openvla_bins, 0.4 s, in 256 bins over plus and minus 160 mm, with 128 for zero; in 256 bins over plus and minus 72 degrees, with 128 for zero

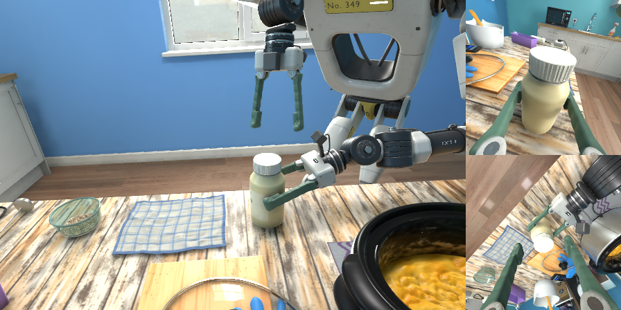R 101 -74 650, 0 98 21, 83 12 -54, 92. L 78 88 680, -92 40 1, -18 -44 88, 83. Camera 1234, -5 -89 -45

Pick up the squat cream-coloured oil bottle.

128 128 128 128 128 128 189 128 125 127 128 128 128 151
